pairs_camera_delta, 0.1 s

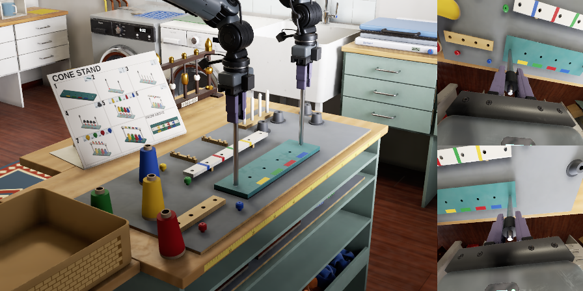R 257 -187 1839, 1 93 37, 51 -32 79, 24. L 45 -76 1569, 1 93 37, 57 -32 76, 24. Base. Camera 742, -1 -93 -37

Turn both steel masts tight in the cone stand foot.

R: position x=-1 y=+0 z=+1 rotation rx=+0.3 ry=+26.9 rz=+10.8 grip=-6 | L: position x=-1 y=+0 z=+1 rotation rx=+0.3 ry=+24.6 rz=+9.9 grip=-6 | base forward=+0 left=+0 turn_left=+0.0
